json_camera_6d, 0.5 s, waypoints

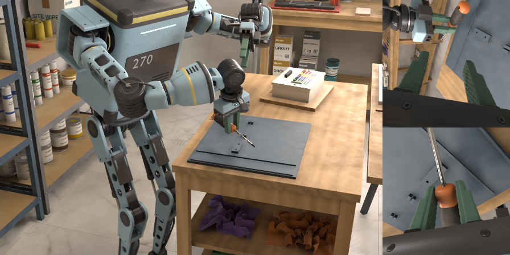R 134 1 1671, 6 79 61, -80 40 -44, 26. L 182 -237 1773, -19 88 -44, 16 47 87, 47. Base. Camera 1678, -1 -90 -43
{"right": {"position": [0.134, 0.001, 1.671], "rotation": [0.592, 0.462, -0.661, -0.804, 0.401, -0.439], "gripper": 0.026}, "left": {"position": [0.182, -0.237, 1.773], "rotation": [-0.968, -0.095, 0.232, 0.162, 0.467, 0.869], "gripper": 0.047}, "base": [0.000, 0.000, 0.000]}

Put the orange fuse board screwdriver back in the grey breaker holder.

{"right": {"position": [0.129, 0.047, 1.661], "rotation": [0.900, 0.177, -0.398, -0.435, 0.406, -0.803], "gripper": 0.000}, "left": {"position": [0.182, -0.237, 1.773], "rotation": [-0.968, -0.095, 0.232, 0.162, 0.467, 0.869], "gripper": 0.047}, "base": [0.000, 0.000, 0.000]}
